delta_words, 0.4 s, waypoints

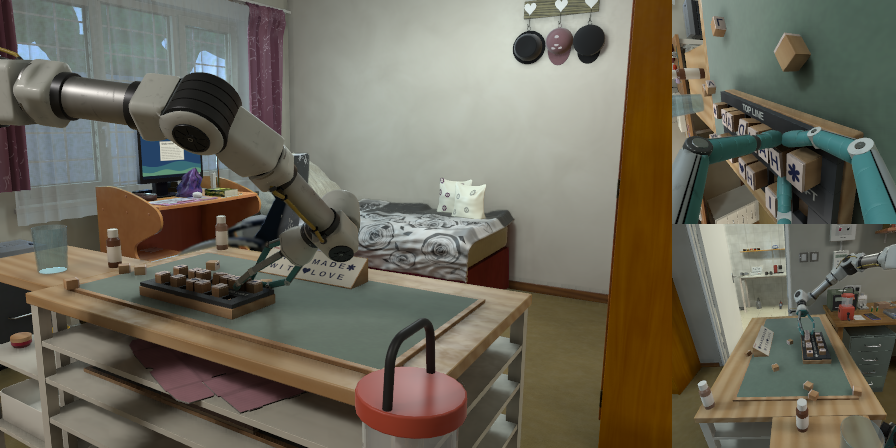R -190 341 1214, -68 59 44, 14 69 -70, 24, tips 0 -8 200, 4 1 199, -37 22 203. Base. Camera 398, 0 17 99, 100 0 0

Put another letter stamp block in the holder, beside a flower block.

R right 1 up 7 away 2 tipaway 0 close 1t500501499i501501500m500500500 B500500500
